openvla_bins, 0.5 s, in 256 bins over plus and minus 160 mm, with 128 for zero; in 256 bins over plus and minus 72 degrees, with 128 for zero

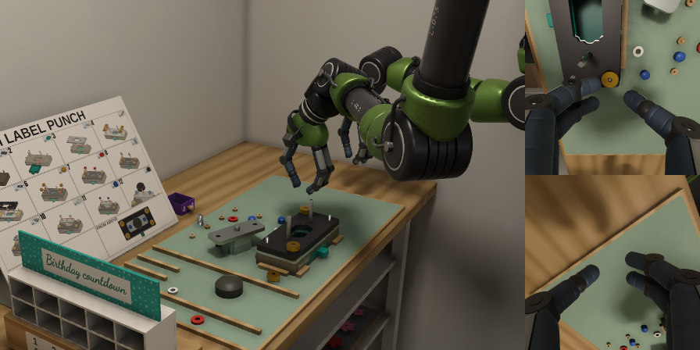R 218 -49 1532, -2 93 37, 48 34 -81, 27, tips 0 -23 145, 12 22 146, -12 22 146. L 87 17 1335, -2 93 37, -79 -24 56, 24, tips 0 20 144, 12 -20 146, -12 -21 146. Base. Camera 630, 2 -93 -37

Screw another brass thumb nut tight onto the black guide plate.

128 128 128 128 128 128 56 128 128 128 128 128 128 128 128 128 100 133 109 129 70 105 56 128 129 129 128 127 129 128 128 129 128 128 128
